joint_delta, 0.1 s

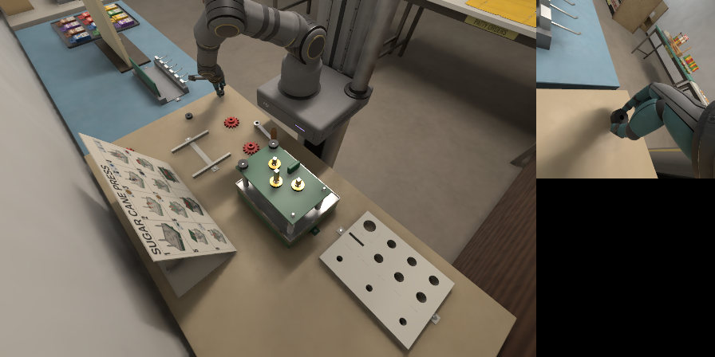R joints 10 57 -46 120 3 22 101, 170 -336 33, 0 0 -100, -82 -57 0, 14, tips 13 19 104, 13 55 105, 6 36 54. Torso joints 576. Base. Camera 654 456 718, -38 -40 -83, -71 70 -1

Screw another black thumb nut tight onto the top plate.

R385403439558462571533487t501514497i502487496m500501499 B500500500
